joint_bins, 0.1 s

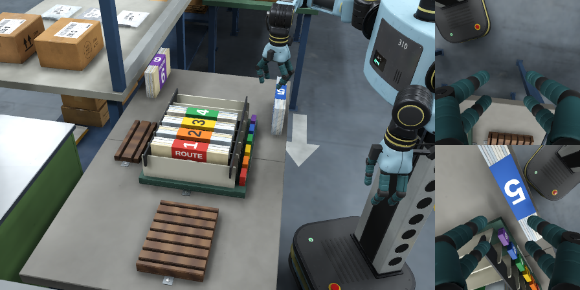R joints 83 69 -80 131 90 -94 -70, 366 -228 146, 1 0 -100, -66 75 0, 48, tips 19 -32 131, 19 32 131, -19 31 131, -19 -32 131. L joints 76 100 -66 138 -81 94 114, 309 343 182, 0 0 -100, 25 97 0, 43, tips 19 30 131, 19 -30 131, -19 -29 131, -19 30 132. Torso joints 734. Base. Camera 814 888 811, -18 -76 -62, -98 21 2

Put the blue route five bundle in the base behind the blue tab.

126 133 128 133 128 129 105 109 128 128 128 128 128 128 128 128 128 128 128 128 128 128 128 128 128 128 128 99 128 128 128 128 128 128 128 128 128 128 128 128 128 128 128 128
